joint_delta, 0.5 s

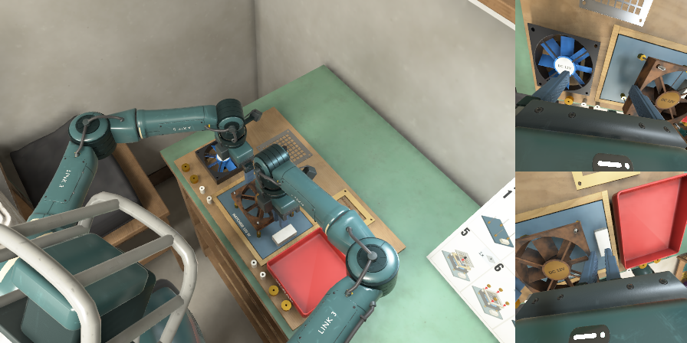R joints 95 15 -100 84 -83 93 94, 464 -53 893, -9 -17 -98, -42 -89 19, 15. L joints 92 25 -95 76 -88 86 26, 547 128 889, 1 1 -100, -41 -91 -1, 109. Torso joints 334. Base. Camera 39 -272 1854, 45 30 -84, 51 -86 -3

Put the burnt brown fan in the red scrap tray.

R544501533495536541495501 L542497526496535549496501 B500500500
